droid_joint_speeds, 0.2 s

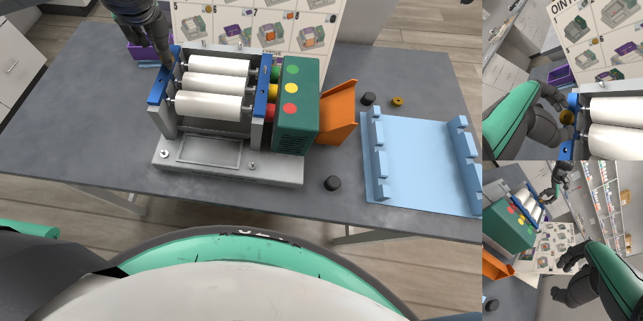R joints 91 87 -71 110 132 -57 -74, 473 -272 1123, 46 20 -87, 10 96 27, 33, tips 15 23 125, 23 71 125, 6 71 125, -10 40 66, -22 39 60. L joints 82 62 -75 130 50 -101 94, 450 223 997, 0 0 -100, -84 -55 0, 32, tips 15 -24 124, 24 -70 125, 6 -71 125, -10 -40 66, -22 -39 60. Torso joints 267. Base. Head 9 60. Camera 106 10 1298, 41 8 -91, 15 -99 -2

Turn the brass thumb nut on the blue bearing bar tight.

[0.00, 0.00, 0.00, 0.01, 0.00, 0.00, 0.00, 0.65, 0.000, 0.000, 0.000, 0.000, 0.000, 0.000, 0.000, 0.000, 0.000, 0.000, 0.000, 0.000, 0.000, 0.000, 0.000, -0.03, -0.31, 0.03, -0.19, 0.01, -0.56, 0.68, 0.71, 0.000, -0.027, 0.001, 0.000, 0.013, 0.003, 0.000, 0.029, -0.001, 0.000, 0.000, 0.000, 0.000, 0.000, 0.000, 0.000, 0.000, 0.000, 0.00, 0.00, 0.00]
